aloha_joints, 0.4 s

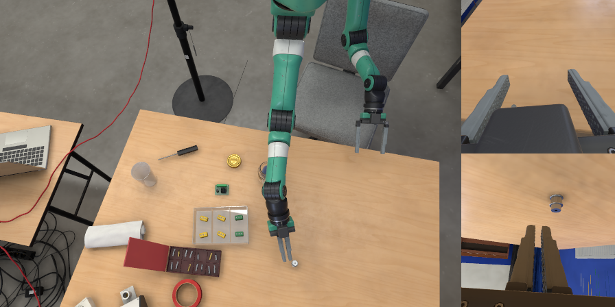R joints 56 41 51 -159 46 152, 409 -692 70, 62 -45 -64, 59 81 0, 8. L joints -39 16 87 16 -45 -19, 400 -191 72, 53 -69 -50, -79 -61 0, 80. Torso joints 201. Base. Camera 413 -824 1182, -33 24 -91, 73 67 -9
[-0.687, 0.278, 1.515, 0.285, -0.779, -0.324, 1.00, 0.976, 0.722, 0.882, -2.768, 0.795, 2.651, 0.10, 0.201, 0.000, 0.000, 0.000]

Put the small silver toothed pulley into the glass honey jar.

[-0.687, 0.277, 1.516, 0.285, -0.780, -0.324, 1.00, 0.924, 0.683, 0.861, -2.809, 0.652, 2.726, 0.50, 0.201, 0.000, 0.000, 0.000]
